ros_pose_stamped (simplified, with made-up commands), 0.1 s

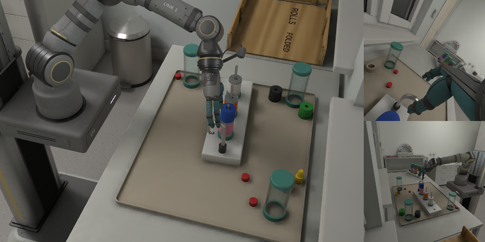R 543 -18 179, 23 -9 -97, 4 -99 11, 69, tips 13 0 105, 20 80 107, 5 82 105. Base. Camera 687 -839 969, -20 68 -70, 96 28 0
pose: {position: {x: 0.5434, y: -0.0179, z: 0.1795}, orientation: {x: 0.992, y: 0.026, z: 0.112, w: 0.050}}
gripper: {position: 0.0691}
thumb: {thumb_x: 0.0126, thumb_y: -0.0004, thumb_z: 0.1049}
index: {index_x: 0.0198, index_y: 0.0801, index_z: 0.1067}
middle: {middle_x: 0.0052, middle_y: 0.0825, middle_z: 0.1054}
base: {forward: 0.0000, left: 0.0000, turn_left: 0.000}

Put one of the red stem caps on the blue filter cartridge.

pose: {position: {x: 0.5846, y: -0.0396, z: 0.1603}, orientation: {x: 0.992, y: 0.031, z: 0.110, w: 0.048}}
gripper: {position: 0.0525}
thumb: {thumb_x: 0.0126, thumb_y: 0.0098, thumb_z: 0.1048}
index: {index_x: 0.0199, index_y: 0.0729, index_z: 0.1052}
middle: {middle_x: 0.0052, middle_y: 0.0706, middle_z: 0.1054}
